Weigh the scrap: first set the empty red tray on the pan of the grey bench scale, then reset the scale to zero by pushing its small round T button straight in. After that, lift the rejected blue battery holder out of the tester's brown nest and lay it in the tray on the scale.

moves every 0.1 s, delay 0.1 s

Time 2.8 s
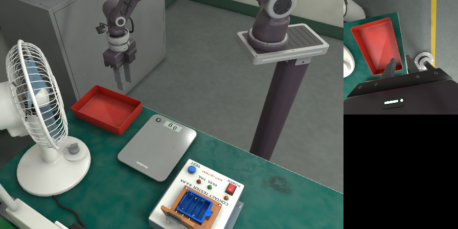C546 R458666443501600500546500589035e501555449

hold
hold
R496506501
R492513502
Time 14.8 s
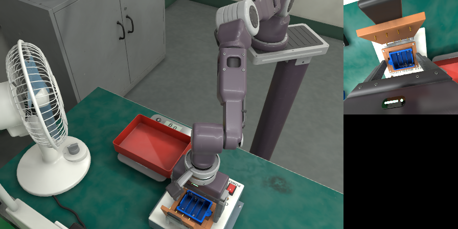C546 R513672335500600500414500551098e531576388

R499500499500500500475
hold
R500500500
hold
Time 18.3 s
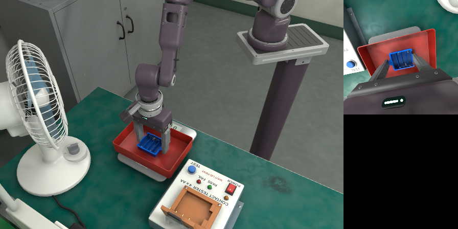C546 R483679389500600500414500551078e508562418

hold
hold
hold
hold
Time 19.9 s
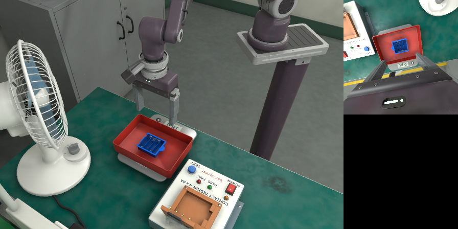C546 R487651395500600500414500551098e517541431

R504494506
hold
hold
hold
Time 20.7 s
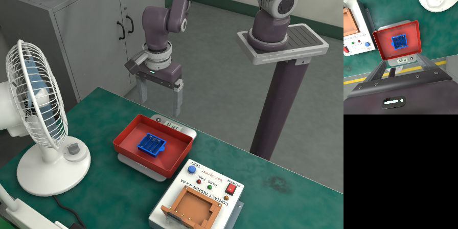C546 R489648398500600500414500551098e518538434

hold
hold
hold
hold
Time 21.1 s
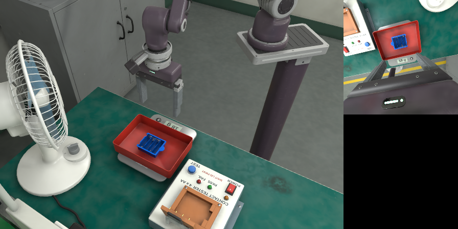C546 R489648398500600500414500551098e518538434

done
